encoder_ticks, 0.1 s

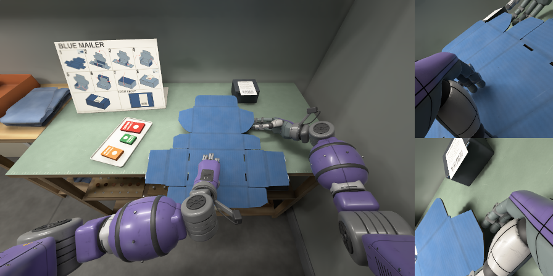R joints 51 25 -5 64 85 -59 38, 614 -190 64, 12 98 -14, 84 -17 -52, 74, tips 15 2 125, 21 91 126, 4 92 125, -12 92 122. L joints 50 25 -77 119 -25 -83 75, 413 -19 16, 35 -4 -94, -93 10 -35, 83, tips 15 2 124, 21 -96 125, 4 -96 125, -12 -96 122. Torso joints 440. Base. Head 0 50. Camera 160 0 519, 64 0 -77, 0 -100 0
2623,2329,1990,2777,3015,1379,2479,74,15,2,125,21,91,126,4,92,125,-12,92,122,2621,2332,1169,3405,1764,1108,2897,83,15,2,124,21,-96,125,4,-96,125,-12,-96,122,440,0,0,2048,2048,2617

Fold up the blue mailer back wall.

2627,2311,1978,2790,3016,1369,2487,75,15,1,125,21,91,126,4,92,125,-12,92,122,2622,2331,1172,3406,1771,1105,2894,83,15,2,124,21,-97,125,4,-96,125,-12,-97,122,440,0,0,2048,2048,2617
